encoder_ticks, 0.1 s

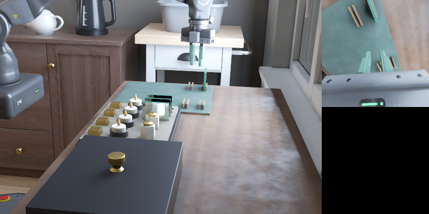R joints -25 62 46 0 72 -48, 708 224 134, 0 -1 -100, 95 -30 0, 21. Torso joints 435. Base. Camera 800 -1253 464, -14 94 -32, 99 15 1
1768,2750,2575,2045,2869,1504,21,435,0,0,2048

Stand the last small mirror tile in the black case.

1743,2790,2502,2048,2897,1420,21,435,0,0,2048
